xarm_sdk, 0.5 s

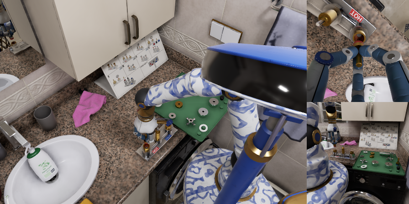R 313 294 125, 1 0 -100, -67 74 -1, 3, tips 0 -8 146, 10 5 146, -8 5 146. Base. Camera -260 428 1071, 61 -17 -77, -26 -97 1
arm.set_servo_cartesian([313.4, 293.7, 125.2, -179.7, 0.2, -137.9])
arm.set_gripper_position(19)
arm.move_thumb(0.0, -8.4, 145.9)
arm.move_index(9.6, 5.0, 145.9)
arm.move_middle(-8.2, 4.9, 146.0)
base.move(0.0, 0.0, 0.0)

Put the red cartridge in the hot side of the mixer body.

arm.set_servo_cartesian([311.1, 293.7, 120.3, -180.4, 0.1, -138.4])
arm.set_gripper_position(0)
arm.move_thumb(0.0, 3.0, 138.9)
arm.move_index(-6.7, -3.5, 135.6)
arm.move_middle(7.6, -4.3, 135.3)
